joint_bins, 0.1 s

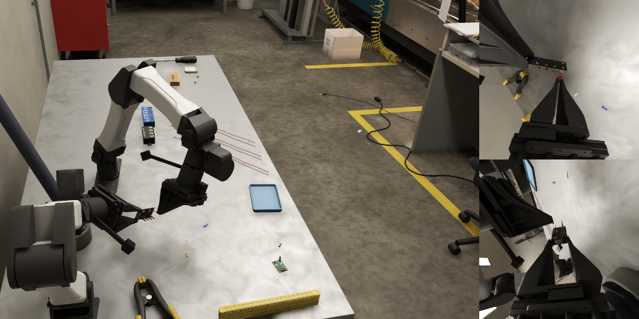R joints 94 -34 158 1 127 -58, 173 -43 108, 55 70 -46, -40 -26 -88, 29. L joints 47 27 82 72 62 9, 232 -8 95, -36 -30 -88, 53 72 -46, 4. Camera 275 -1005 865, 13 84 -53, 99 -12 5

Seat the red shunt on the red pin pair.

128 128 128 127 128 128 64 128 128 128 129 128 127 5
